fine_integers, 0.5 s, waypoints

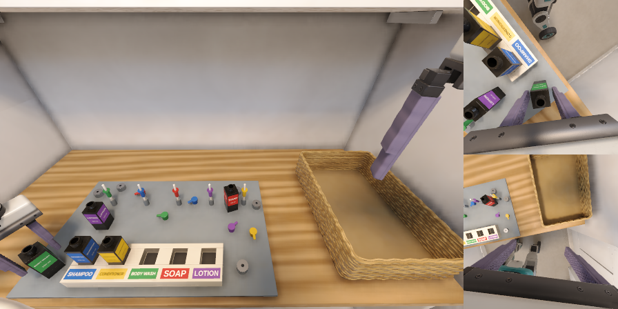R 405 -173 392, 0 0 -100, 0 -100 0, 128. L 178 564 78, 0 0 -100, -99 17 0, 60. Base. Head 20 37. Camera 152 30 563, 75 27 -60, 34 -94 0
40497,-17305,39221,-31401,10,-16,12800,17785,56438,7772,20245,-24015,47,5981,0,0,0,3485,6494

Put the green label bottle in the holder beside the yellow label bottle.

40494,-17305,39248,-31398,13,-15,12800,17785,56436,7678,20265,-24028,49,3481,-2,-1,2,3478,6495
